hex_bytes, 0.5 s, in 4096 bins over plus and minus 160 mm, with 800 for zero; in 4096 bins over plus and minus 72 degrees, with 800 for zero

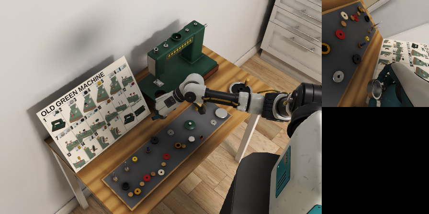R 3 1140 831, -27 90 35, -79 0 -61, 23, tips 17 21 106, 17 72 108, 6 45 64, -10 43 56, -22 41 51. Base. Camera 1222, 0 80 61, 100 0 0

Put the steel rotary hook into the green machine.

43C51BA208777FE8F5EC2800800800800800800800800800800800800800800800800800800
